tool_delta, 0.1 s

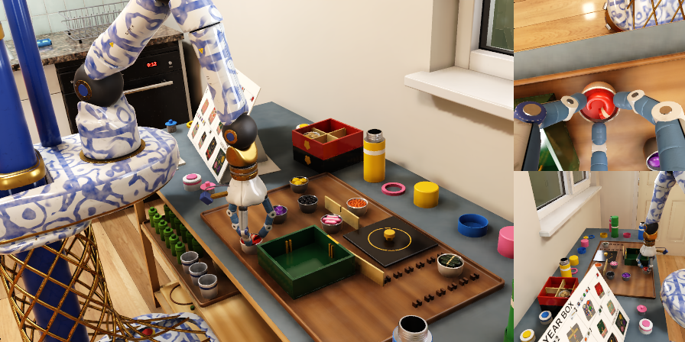R -70 675 1082, 0 100 -1, 21 1 98, 35, tips 0 -25 147, 23 13 147, -23 13 147. Base. Camera 725, -4 43 90, 100 8 0

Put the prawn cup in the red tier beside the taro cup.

R500500490500500500485t500510496i486492494m515492494 B500500500
